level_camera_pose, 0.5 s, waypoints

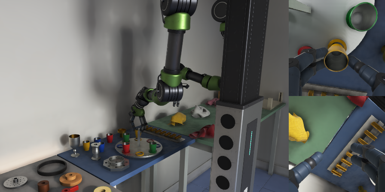R 211 408 1672, 0 100 0, -2 0 -100, 47, tips 0 -33 146, 12 31 147, -12 31 147. L -32 533 1494, 2 100 -3, -79 3 61, 31, tips 0 25 145, 12 -23 146, -12 -24 146. Base. Camera 1410, 0 21 98, 100 -1 0
R553602668500600500498500400047t500500500i500500500m500500500 L492633624502600497421503561031t500500500i500500500m500500500 B500500500

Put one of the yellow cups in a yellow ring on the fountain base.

L492635624502600498421503562016t500491498i500508498m500508498
